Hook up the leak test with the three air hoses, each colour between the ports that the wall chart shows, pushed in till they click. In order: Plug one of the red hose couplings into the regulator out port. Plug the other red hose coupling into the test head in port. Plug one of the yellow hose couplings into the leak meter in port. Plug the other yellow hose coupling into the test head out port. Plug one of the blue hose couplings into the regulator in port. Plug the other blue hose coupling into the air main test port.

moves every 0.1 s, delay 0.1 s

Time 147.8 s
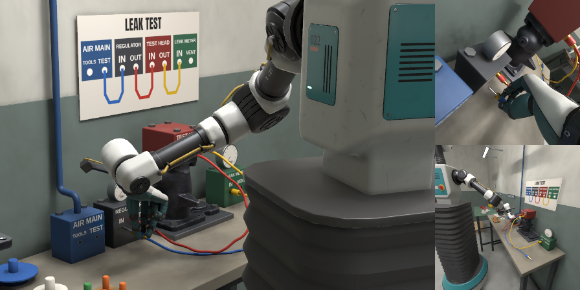C513 R461641636502600499543500590006t522536624i525560627m505553625r490543556l478542551e524562619

R496495498500503500500
R496495498500503500500
R496496499
R496498501501501500500
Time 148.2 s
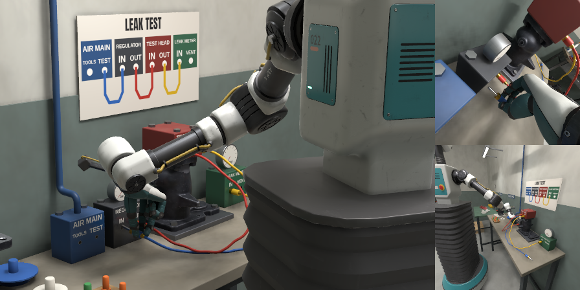C513 R459639636502600499546500589006t522536624i525560627m505553625r490543556l478542551e523563618

R496498503
R496498503
R496498502
R495497502
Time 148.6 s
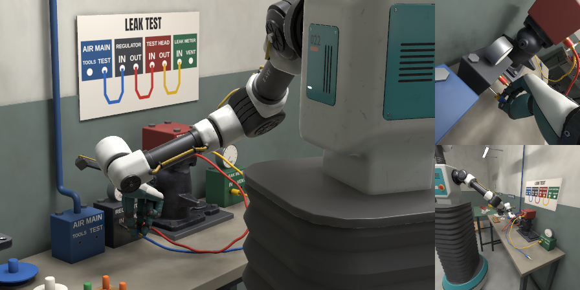C513 R458640637502600499547500588006t521536624i525560627m505553625r490543556l478542551e522565617

R495497502
R496497502
hold
hold
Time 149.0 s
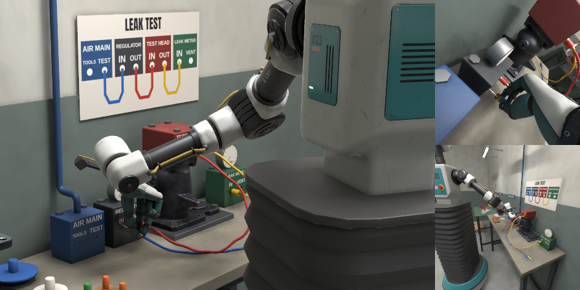C513 R457640638502600499547500588006t519537624i526559627m505555626r490543556l478542551e522565616

hold
hold
R502498497
R504498495
